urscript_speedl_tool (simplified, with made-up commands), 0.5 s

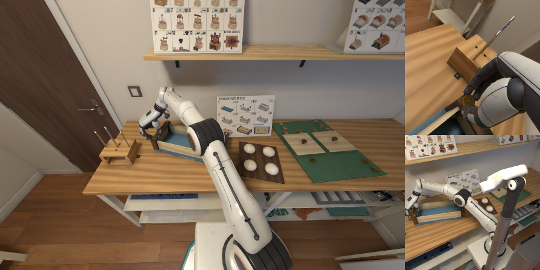R -311 606 613, 0 100 0, -97 0 -23, 21, tips 21 44 177, 34 86 178, 8 87 178, -14 57 90, -30 55 81. Base. Head 0 44. Camera 1615, 0 70 72, 100 0 0

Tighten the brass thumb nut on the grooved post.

speedl(in_tool([0.001, 0.000, -0.001, 0.01, 0.00, 0.66]), a=5)
rq_move(245)
set_thumb([-0.001, -0.001, 0.002])
set_index([0.000, 0.000, 0.000])
set_middle([0.000, 0.000, 0.000])
set_ring([-0.002, 0.002, -0.014])
set_little([-0.001, 0.004, -0.012])
set_base([0.000, 0.000, 0.000])
set_head([0.00, 0.00])
